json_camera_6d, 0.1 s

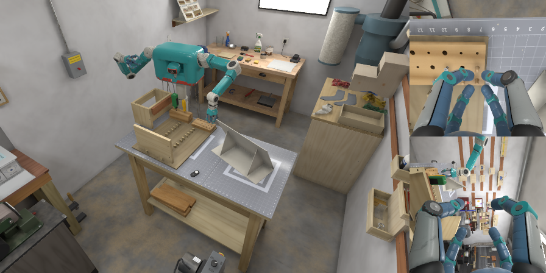R -556 -609 1907, 86 33 -39, -36 -14 -92, 55, tips 0 -35 123, 34 0 123, 0 34 123, -34 0 123. L 56 -119 1828, -1 77 63, 97 -14 19, 20, tips 0 17 123, 16 0 123, 0 -17 123, -17 0 123. Base. Camera 2123, 0 -77 -63
{"right": {"position": [-0.556, -0.609, 1.907], "rotation": [0.362, -0.932, 0.000, -0.360, -0.139, -0.923], "gripper": 0.055, "thumb": [0.000, -0.035, 0.123], "index": [0.034, 0.000, 0.123], "middle": [0.000, 0.034, 0.123], "ring": [-0.034, 0.000, 0.123]}, "left": {"position": [0.056, -0.119, 1.828], "rotation": [-0.237, -0.616, 0.751, 0.971, -0.142, 0.190], "gripper": 0.020, "thumb": [0.000, 0.017, 0.123], "index": [0.016, 0.000, 0.123], "middle": [0.000, -0.017, 0.123], "ring": [-0.017, 0.000, 0.123]}, "base": [0.000, 0.000, 0.000]}

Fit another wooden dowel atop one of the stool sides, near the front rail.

{"right": {"position": [-0.556, -0.609, 1.907], "rotation": [0.362, -0.932, -0.001, -0.360, -0.139, -0.923], "gripper": 0.056, "thumb": [0.000, -0.035, 0.123], "index": [0.034, 0.000, 0.123], "middle": [0.000, 0.034, 0.123], "ring": [-0.034, 0.000, 0.123]}, "left": {"position": [0.055, -0.101, 1.844], "rotation": [-0.237, -0.616, 0.751, 0.972, -0.141, 0.190], "gripper": 0.020, "thumb": [0.000, 0.017, 0.123], "index": [0.017, 0.000, 0.123], "middle": [0.000, -0.017, 0.124], "ring": [-0.017, 0.000, 0.123]}, "base": [0.000, 0.000, 0.000]}
